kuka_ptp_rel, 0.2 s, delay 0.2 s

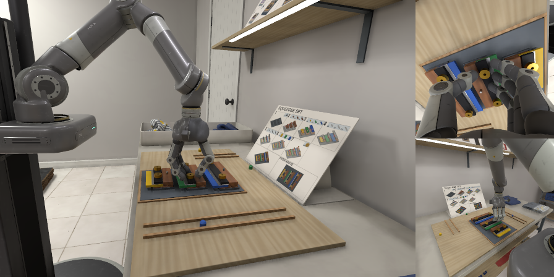R joints -35 42 -58 119 36 56 129, 512 -100 72, 1 0 -100, -95 31 -1, 30, tips 0 -27 175, 30 19 177, 0 26 178, -30 20 178. Torso joints 733. Base. Camera 449 -776 341, 16 96 -23, 99 -16 4

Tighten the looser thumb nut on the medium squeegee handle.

GRIP(25.1)
SET_thumb({thumb_x 0.0, thumb_y 2.8, thumb_z -0.1})
SET_index({index_x 0.0, index_y -2.3, index_z -0.3})
SET_middle({middle_x 0.0, middle_y -1.7, middle_z 0.0})
SET_ring({ring_x 0.0, ring_y -2.7, ring_z 0.0})
